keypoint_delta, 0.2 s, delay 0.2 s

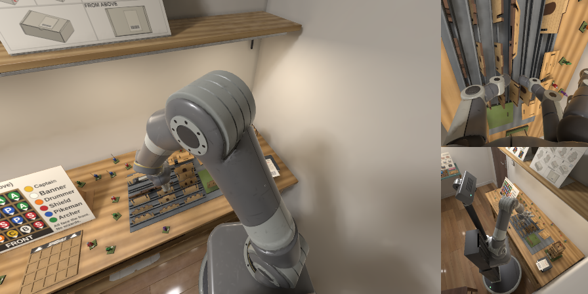R -274 705 382, -12 95 28, -37 -30 88, 15, tips 0 -20 176, 30 125 157, 0 18 178, -30 125 157. Base. Camera 1644, 0 77 64, 100 0 0

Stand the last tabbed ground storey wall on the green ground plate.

R432517458491494521496492512t500499500i500499501m500501500r500499501 B500500500
